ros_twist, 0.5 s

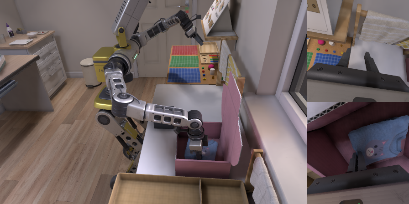R 486 -487 58, 14 3 -99, 10 99 5, 4. L 492 238 326, 64 0 -76, -1 -100 0, 42. Base. Camera 442 -1194 810, -17 82 -55, 99 16 -6

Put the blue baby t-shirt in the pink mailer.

right_twist: {linear: {x: 0.001, y: -0.033, z: -0.018}, angular: {x: -0.06, y: 0.01, z: -0.03}}
right_gripper: {position: 0.000}
left_twist: {linear: {x: 0.000, y: 0.000, z: 0.000}, angular: {x: 0.00, y: 0.00, z: 0.00}}
left_gripper: {position: 0.042}
cmd_vel: {linear: {x: 0.000, y: 0.000}, angular: {z: 0.000}}
